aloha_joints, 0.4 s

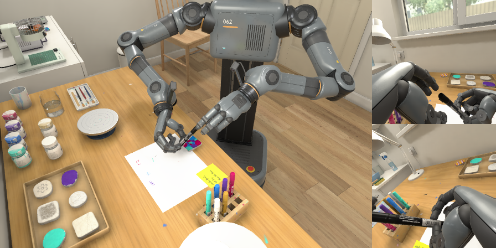R joints 35 68 -56 112 12 -26 142, 644 -133 107, 34 81 -47, 89 -44 -12, 0, tips 13 35 106, 25 55 109, 6 44 65, -12 44 111. L joints 46 38 -45 110 32 -48 69, 627 -59 196, 16 -62 -76, -93 17 -33, 43, tips 17 -17 124, 26 -77 125, 6 -77 124, -13 -40 67. Torso joints 528. Camera 1234 49 708, -74 -21 -64, -24 97 -3
[0.807, 0.656, -0.784, 1.924, 0.561, -0.837, 1.206, 0.45, 0.017, -0.017, 0.124, 0.026, -0.077, 0.125, 0.006, -0.077, 0.124, -0.013, -0.040, 0.067, 0.611, 1.190, -0.980, 1.949, 0.206, -0.454, 2.471, 0.00, 0.013, 0.035, 0.106, 0.025, 0.055, 0.109, 0.006, 0.044, 0.065, -0.012, 0.044, 0.111, 0.528]

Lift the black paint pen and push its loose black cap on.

[0.874, 0.668, -0.780, 1.880, 0.761, -0.828, 1.129, 0.45, 0.017, -0.017, 0.124, 0.026, -0.077, 0.125, 0.006, -0.077, 0.124, -0.013, -0.040, 0.067, 0.611, 1.190, -0.980, 1.950, 0.206, -0.455, 2.471, 0.00, 0.019, 0.047, 0.100, 0.024, 0.043, 0.100, 0.006, 0.044, 0.065, -0.013, 0.044, 0.111, 0.528]
